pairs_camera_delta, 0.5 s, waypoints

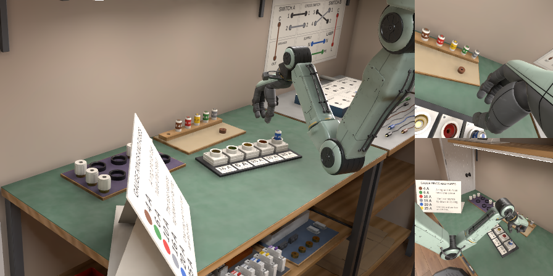R 192 -77 1801, -8 92 38, -37 -38 85, 29, tips 19 32 149, 31 80 150, 8 80 150, -13 49 79. Base. Camera 723, 8 -92 -38

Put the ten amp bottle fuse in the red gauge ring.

position x=-186 y=-36 z=+46 rotation rx=+0.6 ry=-2.8 rz=-1.0 thumb thumb_x=+0 thumb_y=+0 thumb_z=+0 index index_x=+0 index_y=+0 index_z=+0 middle middle_x=+0 middle_y=+1 middle_z=+0 ring ring_x=+0 ring_y=+0 ring_z=+0 | base forward=+0 left=+0 turn_left=+0.0
